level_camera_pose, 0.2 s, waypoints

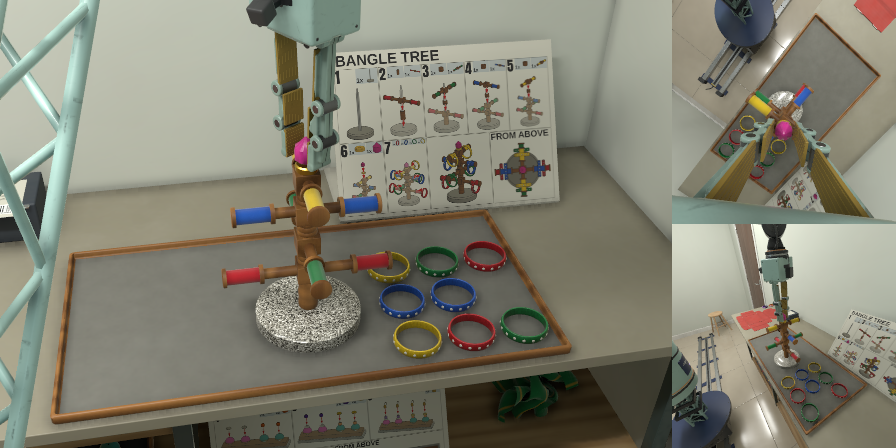R -35 530 944, 0 100 0, -68 0 74, 40. Camera 1642, 1 57 82, 100 -1 0
R491632486500600500432500574040

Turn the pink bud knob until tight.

R491632486500600500433500574020
